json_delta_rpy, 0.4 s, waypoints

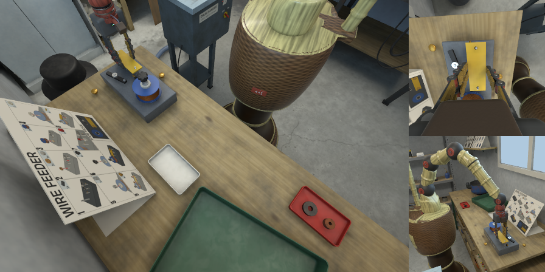R 325 -530 883, 0 0 -100, -95 32 0, 47. Camera 748 3 1438, -40 -17 -90, -43 90 2

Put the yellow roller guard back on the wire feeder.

{"arm": {"position": {"x": -0.5, "y": 0.3, "z": -1.9}, "grip": 0.45}}
